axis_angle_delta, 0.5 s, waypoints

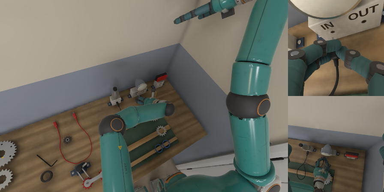R 647 -156 528, 60 29 -75, 36 -93 -8, 126, tips 0 -75 146, 12 74 147, -12 74 147. L 619 -20 42, 71 26 -65, -3 -92 -40, 0, tips 0 9 144, 12 -1 142, -12 -13 147. Camera 258 215 771, 43 -31 -85, -35 -92 16

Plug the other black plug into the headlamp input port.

right position: 0.0 0.0 0.0
left position: 1.5 0.1 0.0; rotation: 0.00 0.00 -1.00 0.5; thumb: 0.0 -1.0 -0.5; index: 0.0 0.1 0.0; middle: 0.0 1.8 -0.8
